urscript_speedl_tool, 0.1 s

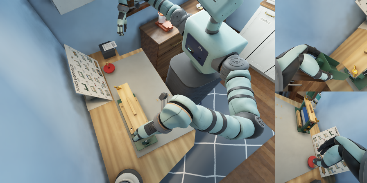R -122 559 714, -1 100 0, -42 0 -91, 23, tips 13 22 104, 17 58 105, 3 57 105. L 1 521 85, 0 100 1, 91 0 42, 59, tips 13 -4 105, 18 -75 106, 3 -76 105. Base. Camera 875, -5 89 45, 100 6 0

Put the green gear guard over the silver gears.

speedl(in_tool([0.000, 0.000, 0.000, 0.00, 0.00, 0.00]), a=5) # right
rq_move(181) # right
set_thumb([0.000, 0.000, 0.000]) # right
set_index([0.000, 0.000, 0.000]) # right
set_middle([0.000, 0.000, 0.000]) # right
speedl(in_tool([-0.001, 0.003, 0.225, 0.00, 0.00, 0.00]), a=5) # left
rq_move(115) # left
set_thumb([0.000, 0.000, 0.000]) # left
set_index([0.000, 0.000, 0.000]) # left
set_middle([0.000, 0.000, 0.000]) # left
set_base([0.000, 0.000, 0.00])
